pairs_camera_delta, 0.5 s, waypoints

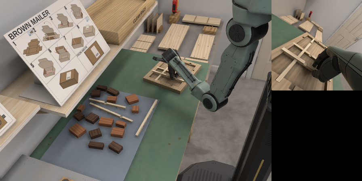R 240 -89 1683, 2 75 66, 55 -55 62, 6, tips 20 43 148, 31 68 150, 8 69 149, -13 52 68. Base. Camera 1050, -3 -77 -64

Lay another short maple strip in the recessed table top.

position x=+1 y=-1 z=+4 grip=-6 thumb thumb_x=+2 thumb_y=+20 thumb_z=-7 index index_x=-2 index_y=-11 index_z=-4 middle middle_x=-1 middle_y=-10 middle_z=-5 ring ring_x=+0 ring_y=+0 ring_z=+0 | base forward=+0 left=+0 turn_left=+0.0
